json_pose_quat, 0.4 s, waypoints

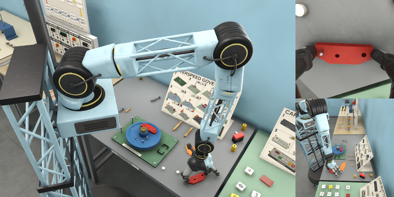R 529 -113 22, 1 0 -100, 98 19 1, 94, tips 0 -61 176, 30 108 170, 0 56 178, -30 106 171. Base. Camera 132 -741 1151, 17 73 -66, 97 -22 0
{"arm": {"position": [0.529, -0.113, 0.022], "rotation": [0.003, 0.637, 0.771, 0.002], "gripper": 0.094, "thumb": [0.000, -0.061, 0.176], "index": [0.030, 0.108, 0.170], "middle": [0.000, 0.056, 0.178], "ring": [-0.030, 0.106, 0.171]}, "base": [0.000, 0.000, 0.000]}

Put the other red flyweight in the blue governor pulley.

{"arm": {"position": [0.525, -0.110, 0.029], "rotation": [0.004, 0.644, 0.765, -0.004], "gripper": 0.079, "thumb": [0.000, -0.039, 0.175], "middle": [0.000, 0.024, 0.174], "ring": [-0.030, 0.096, 0.176]}}
